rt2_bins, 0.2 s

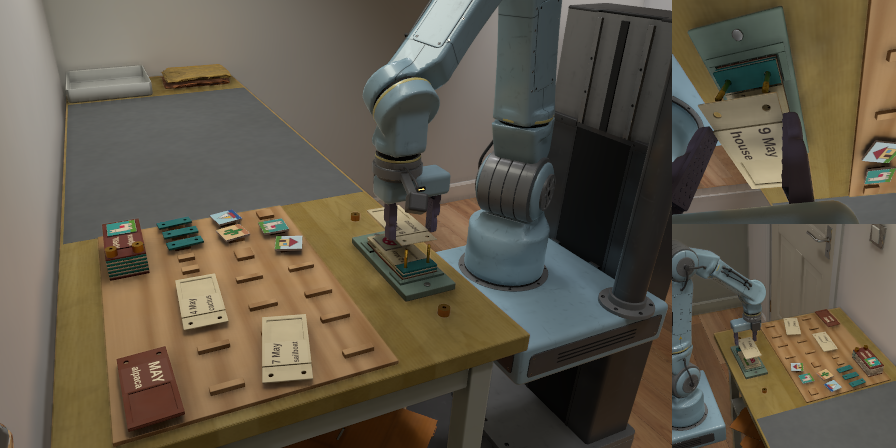R 355 98 861, 1 0 -100, 100 1 1, 57. Camera 714 749 1247, -34 -83 -45, -92 38 -1

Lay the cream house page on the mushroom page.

0 127 131 126 128 128 130 67
